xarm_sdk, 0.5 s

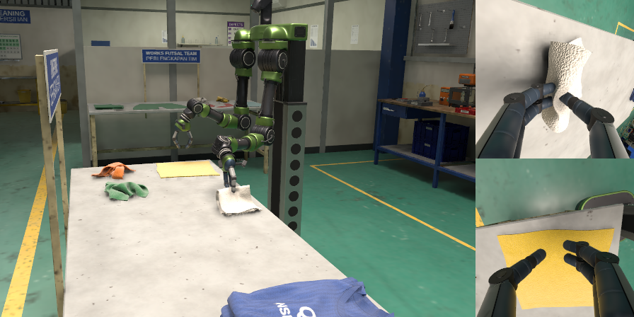R 470 -120 902, 0 0 -100, -100 8 0, 26, tips 0 -22 145, 12 21 146, -12 21 146. L 429 638 867, 1 53 -85, 4 85 53, 4, tips 0 14 145, 12 -7 146, -12 -7 144. Base. Camera 1016 2356 1441, -32 -92 -23, -94 33 1
right.set_servo_cartesian([470.5, -120.2, 902.3, -179.7, 0.0, -94.3])
right.set_gripper_position(176)
right.move_thumb(0.0, -22.1, 145.4)
right.move_index(11.5, 21.1, 146.4)
right.move_middle(-11.5, 21.0, 146.5)
left.set_servo_cartesian([429.0, 638.3, 866.8, 148.3, -0.8, 177.7])
left.set_gripper_position(24)
left.move_thumb(0.0, 13.9, 144.9)
left.move_index(11.5, -6.9, 145.8)
left.move_middle(-11.5, -6.7, 144.5)
base.move(0.0, 0.0, 0.0)

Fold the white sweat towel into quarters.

right.set_servo_cartesian([470.5, -120.1, 902.3, -179.8, 0.0, -94.3])
right.move_thumb(0.0, -21.9, 145.3)
right.move_index(11.5, 21.0, 146.3)
right.move_middle(-11.5, 20.8, 146.5)
left.set_servo_cartesian([428.7, 604.4, 841.8, 145.3, -0.9, 177.8])
left.set_gripper_position(0)
left.move_thumb(0.0, -10.9, 130.9)
left.move_index(11.5, 12.7, 136.0)
left.move_middle(-11.5, 8.9, 137.2)
base.move(-0.1, 0.0, 0.0)
